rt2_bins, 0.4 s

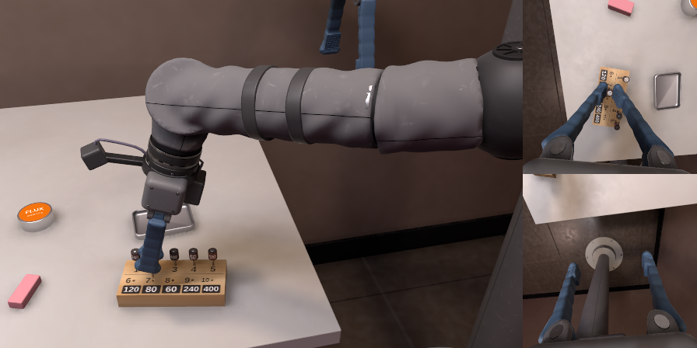R 389 -148 254, 0 0 -100, 0 -100 0, 124. L 734 15 70, 27 -6 -96, -26 -97 -1, 10. Camera 730 565 566, -23 -80 -56, -96 27 0

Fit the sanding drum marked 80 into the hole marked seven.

0 128 128 128 128 128 128 0 128 128 127 128 128 128 255
